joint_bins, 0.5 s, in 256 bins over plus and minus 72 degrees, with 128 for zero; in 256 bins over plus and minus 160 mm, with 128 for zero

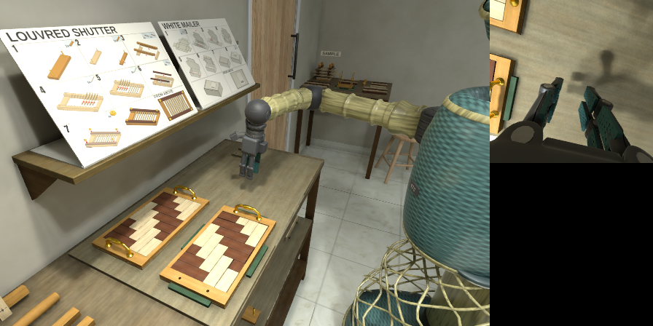R joints 89 43 98 110 85 96 86, 718 -134 101, 12 -4 -99, -33 -95 0, 40. Torso joints 525. Camera 617 797 634, 11 -87 -47, -99 -13 0

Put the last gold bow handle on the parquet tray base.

129 149 128 131 121 124 111 91 125
